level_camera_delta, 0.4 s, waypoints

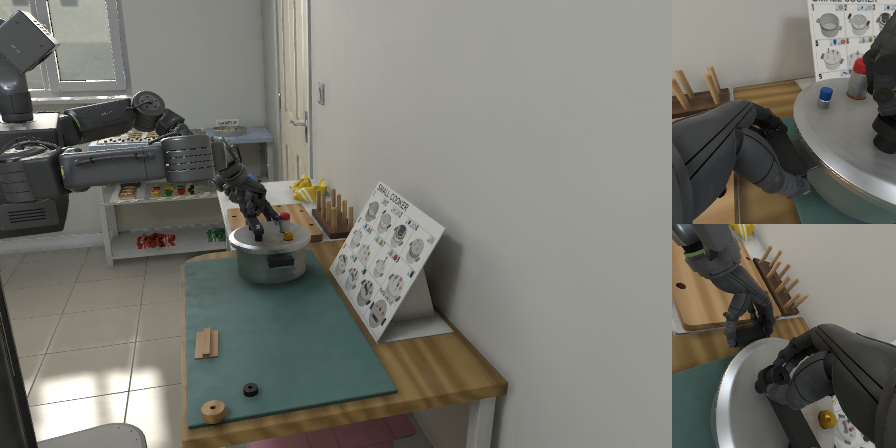R -230 458 1403, 0 100 0, 70 0 72, 18, tips 13 23 104, 20 53 105, 5 55 105, -9 36 47, -18 35 43. L -214 532 1492, 18 77 -62, -96 0 -27, 60, tips 13 -3 104, 18 -76 105, 3 -76 105, -11 -76 102, -23 -77 91. Base. Camera 624, 0 33 94, 100 0 0

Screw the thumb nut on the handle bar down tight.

R501500500500542500503t500498500i500501500m500500500r500499500l500500500 L500500501500500500485t500495500i500503500m500501500r501500500l500500500 B500500500
